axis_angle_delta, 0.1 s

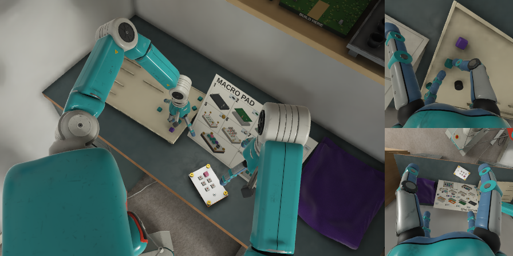R 419 35 559, 0 0 -100, -1 100 0, 126, tips 0 -73 123, 72 0 123, 0 72 123, -72 0 123. L 363 492 53, -1 0 -100, -93 -37 1, 22, tips 0 18 123, 95 0 110, 0 -18 123, -96 0 109. Base. Camera 194 -184 1245, 15 46 -88, 97 -25 4

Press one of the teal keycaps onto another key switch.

right position: 0.0 0.0 0.0
left position: 0.0 0.0 -1.1; rotation: 0.68 -0.72 -0.11 0.1; gripper: 2.2; thumb: 0.0 0.0 0.0; index: 0.1 0.0 -0.1; middle: 0.0 0.0 0.0; ring: 0.0 0.0 0.0
